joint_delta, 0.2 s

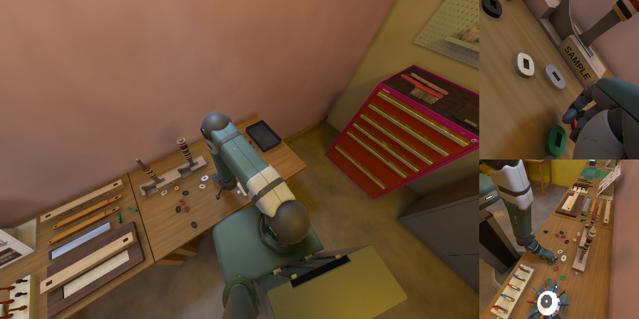R joints -16 74 118 -50 -10, 451 124 17, 4 -9 -99, 91 41 0, 29, tips 16 16 107, 16 77 107, 6 43 74. Torso joints 780. Base. Camera 6 150 978, 50 -18 -84, -33 -94 0

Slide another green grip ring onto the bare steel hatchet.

R508504485512510501t500500500i500500500m500500500 B500500500
